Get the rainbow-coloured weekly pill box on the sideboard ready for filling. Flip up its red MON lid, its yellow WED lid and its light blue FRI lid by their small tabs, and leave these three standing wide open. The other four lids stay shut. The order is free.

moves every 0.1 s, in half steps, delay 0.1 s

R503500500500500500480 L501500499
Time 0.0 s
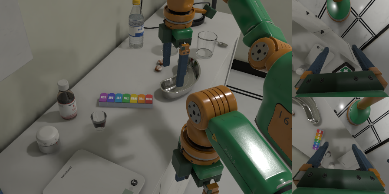C541 R520617404501600499531499405080e558569435 L523629322500600500532500405080e550577279

R498506504501502501500
R490516512500504503500 L504500499
R478532526501508507500 L504500499
R466550542501514510500
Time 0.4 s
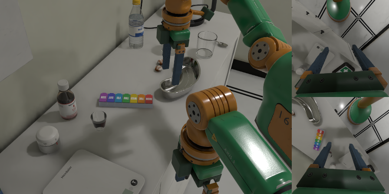C541 R518620406499600499529499404060e558571436 L523629322500600500532500405080e550577279

R455562555501518513500
R449568560502518514500
R449568563504518516500
R449570563504520516500
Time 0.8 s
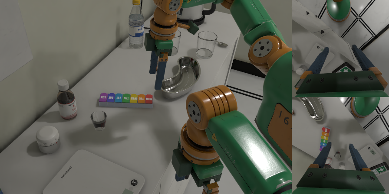C541 R508633418492600501517502401060e561574437 L523629322500600500532500405080e550577279

R446568563502520517500
R446570563503520519500
R452566557504518516500
R460562548504516513500
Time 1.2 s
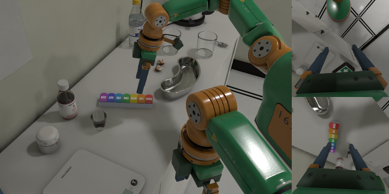C541 R497649431482598504503505400060e558577437 L523629322500600500532500405080e550577279

R470548533504512510500
R484532515504508507500
R493516504
hold
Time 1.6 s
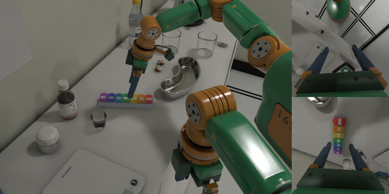C541 R492658437477597507495506400060e554582437 L523629322500600500532500405080e550577279

R503500500
hold
hold
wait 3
R506498497
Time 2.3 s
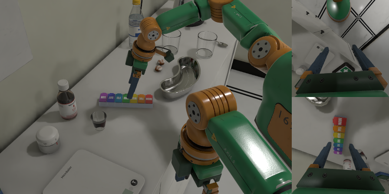C541 R492658437476597508495507400060e554583437 L523629322500600500532500405080e550577279

hold
hold
hold
R500508500
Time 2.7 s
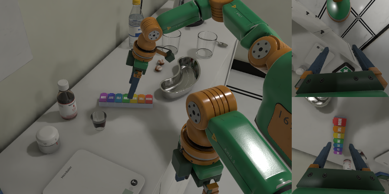C541 R492658437476597508495507400060e554582437 L523629322500600500532500405080e550577279

R498518504
R495532510
R494544511500500503500
R491548508
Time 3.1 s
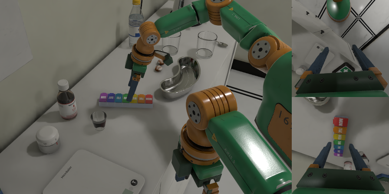C541 R491664439477597507495506400060e553584437 L523629322500600500532500405080e550577279

R491544505
R493534501
R496522501
R500510500
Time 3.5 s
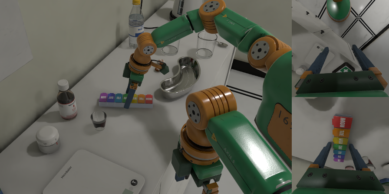C541 R489673440476597507495506400060e550590436 L523629322500600500532500405080e550577279

hold
hold
R501498499500500500482
hold
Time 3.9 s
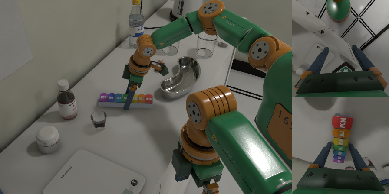C541 R489673440476597508495507400060e549591436 L523629322500600500532500405080e550577279

hold
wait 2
R504492499500500500495
R504484499
R501476499
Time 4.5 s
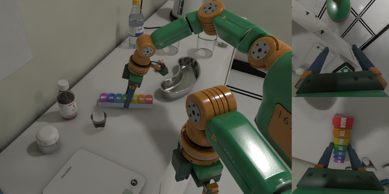C541 R489673440476597507495506400045e549591436 L523629322500600500532500405080e550577279

R503472497
R504480499
hold
R501498499
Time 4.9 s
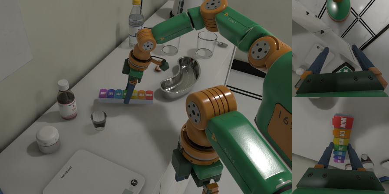C541 R489668440476597507495506400045e550589436 L523629322500600500532500405080e550577279

hold
hold
hold
R517498489
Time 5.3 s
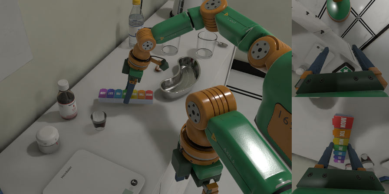C541 R489668440476597507495506400045e550589436 L523629322500600500532500405080e550577279

R534498477501502501500
R554496461500504500500
R569496445499508499500
R560496429499522499500
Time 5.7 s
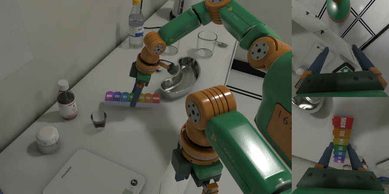C541 R496668434475596509493507400045e553584437 L523629322500600500532500405080e550577279

R538498417500538497500
R514500409499552499500
R499500404497560500500
R494498402497564500500
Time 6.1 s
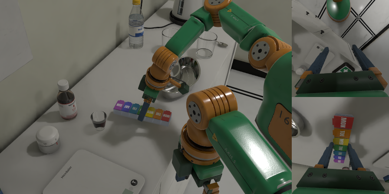C541 R502668417480597516464507407045e552586437 L523629322500600500532500405080e550577279

R494498402499566501500
R497502411500560503500
R496510425499550501500
R499520452499532501500
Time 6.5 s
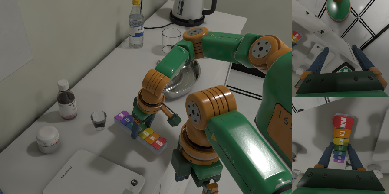C541 R501668397488597523427507432045e539605426 L523629322500600500532500405080e550577279

R501526477499516501500
R505522493
R503512497
hold
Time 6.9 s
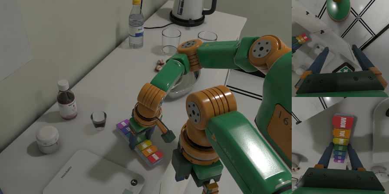C541 R500673393490597524419506441045e536612420 L523629322500600500532500405080e550577279

R501500499
hold
hold
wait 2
R503500500500500500515
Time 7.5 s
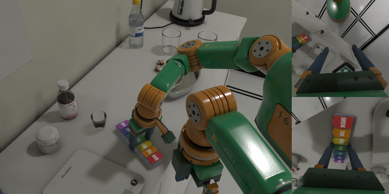C541 R500674393490597523420506441045e536612420 L523629322500600500532500405080e550577279

hold
hold
hold
R503494497
R504486496
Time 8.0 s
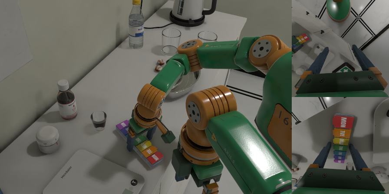C541 R500674393491597523420506441060e536612420 L523629322500600500532500405080e550577279

R507474493499500501500
R510462491494502503500
R515460489485506508463
R523470490470512514500
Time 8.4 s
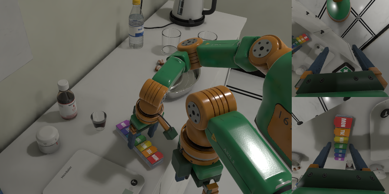C541 R501669391490597522419504441060e536610421 L523629322500600500532500405080e550577279

R530482491455516519500
R536488492448518523500
R536490489444520524500e573354550
R533488489442520526500e566368521
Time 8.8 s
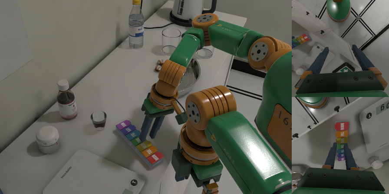C541 R506664390476597496415477453023e547595434 L523629323500600500532500405080e550577279

R529486493442520526500e565412509
R529486493451516518500e563464510
R526490495463512512500
R521492497468510513500
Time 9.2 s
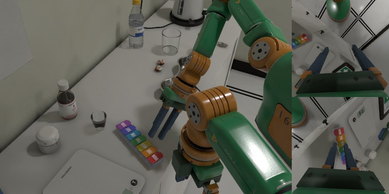C541 R511661389457583465417448478023e561576438 L523629322500600500532500405080e550577279

R521494497470510511500
R521494497463512515500
R526492495454516521500
R526496484451512518500e557552491
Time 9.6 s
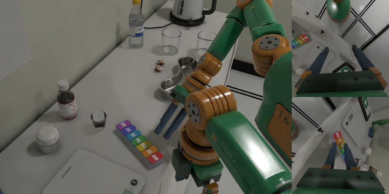C541 R516659389445568451422437499023e578583440 L523629322500600500532500405080e550577279

R515504484465506513500e489524502
R500508494478504509500e409488516
R493520504488508505500e348482512
R490528504494510503500e368502501
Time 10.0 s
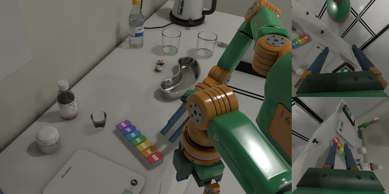C541 R519659386435546439431431522023e579589440 L524628322500600500532500405080e550577279

R492524500497508503500
R500510497
hold
hold
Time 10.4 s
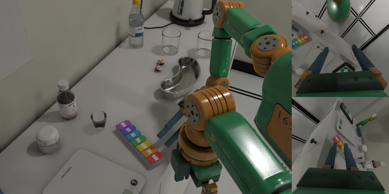C541 R517663387431542440434430527023e560590439 L523629322500600500532500405080e550577279

hold
hold
hold
R497522494501498499500
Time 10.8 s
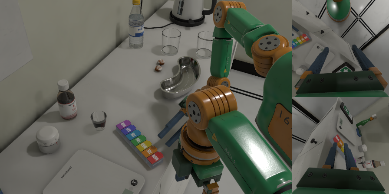C541 R517663387431542441434430527023e560590439 L523629322500600500532500405080e550577279

R492540491501496499500
R489534488
R491518490500498500500
R492506488
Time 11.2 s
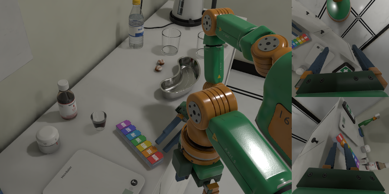C541 R515669385433542439433431526023e552595436 L523629322500600500532500405080e550577279

R493502490
R495500491
R495500494
R497504497e504504499
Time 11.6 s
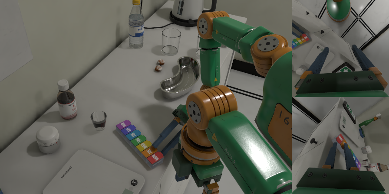C541 R513670383433542439433431526023e550596435 L523629322500600500532500405080e550577279

R501508499
R503510500495502494500
R503510500489502488500
R503510500485504484500
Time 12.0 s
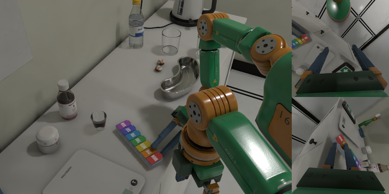C541 R513671383433541438433431527025e550597435 L524628322500600500532500405080e550577279

R503508500484504482500
R503508500484502479500
R503508500484500479500e507500502
R501508501482500481500e507504502
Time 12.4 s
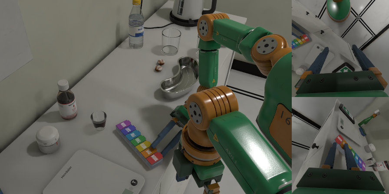C541 R513670383435539434428442537026e550597435 L524629322500600500532500405080e550577280

R501508501481500479500e504502502
R501508501483500478500
R501506501487500480500
R503496500492500485500
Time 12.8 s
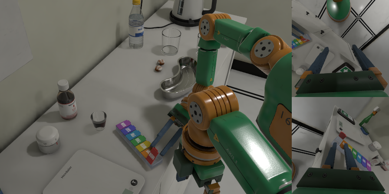C541 R513669383440536429422456544024e551598435 L524629322500600500532500405080e550577280

R501482499499500493500
R493470493506498503500
R488466484511496512500
R478472476515496513500
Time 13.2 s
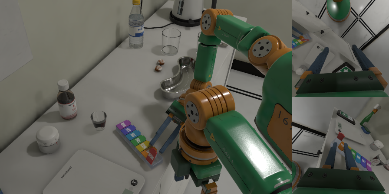C541 R512666382442537428419460544023e553594437 L523629323500600500532500405080e550577280

R469480469518498514500
R465490467515500513500
R466498469512500510500
R476502476508500506500
